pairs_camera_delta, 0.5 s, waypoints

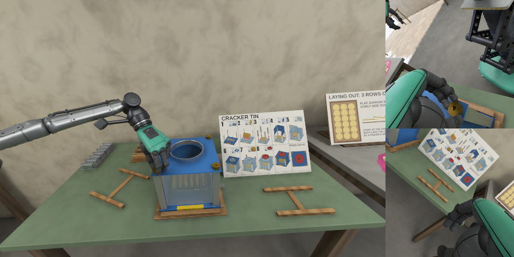R 472 203 137, 5 90 44, -13 -43 89, 31, tips 15 24 124, 23 70 125, 7 70 125, -10 40 66, -22 39 59. L -116 128 449, 7 90 43, -75 -24 62, 19, tips 18 -26 124, 24 -63 126, 6 -58 125, -10 -41 58, -22 -40 53. Base. Head 23 17. Camera 513, -6 -90 -43

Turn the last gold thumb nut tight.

R: position x=+0 y=-1 z=+0 rotation rx=-0.1 ry=+0.1 rz=-0.4 grip=-1 thumb thumb_x=+0 thumb_y=+0 thumb_z=+0 ring ring_x=+0 ring_y=+0 ring_z=+0 little little_x=+0 little_y=+0 little_z=-1 | L: position x=-2 y=-1 z=+2 rotation rx=-2.6 ry=-33.1 rz=-15.3 grip=+15 thumb thumb_x=-1 thumb_y=+5 thumb_z=+0 index index_x=+0 index_y=-8 index_z=+0 middle middle_x=+1 middle_y=-14 middle_z=+0 ring ring_x=+0 ring_y=+2 ring_z=+3 little little_x=+0 little_y=+1 little_z=+4 | base forward=+0 left=+0 turn_left=+0.0
